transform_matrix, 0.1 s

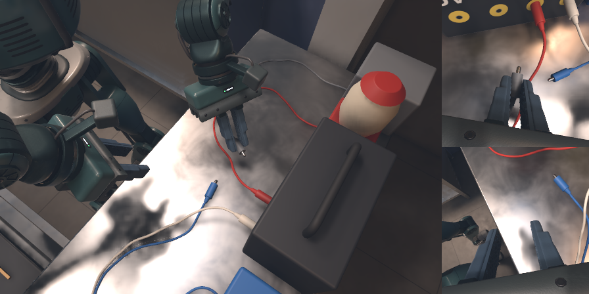R 410 -154 1130, 20 50 -84, 93 -38 0, 38. L 533 -27 1092, 46 -29 -84, -55 -84 0, 13. Camera 616 -280 1566, -19 43 -88, 89 45 3
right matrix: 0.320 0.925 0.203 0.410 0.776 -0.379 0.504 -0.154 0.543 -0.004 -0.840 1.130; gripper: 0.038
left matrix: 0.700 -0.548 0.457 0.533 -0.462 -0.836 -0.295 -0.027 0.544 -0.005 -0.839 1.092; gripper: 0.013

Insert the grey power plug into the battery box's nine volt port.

left matrix: 0.791 -0.333 0.513 0.553 -0.282 -0.943 -0.176 -0.033 0.542 -0.006 -0.840 1.091; gripper: 0.000
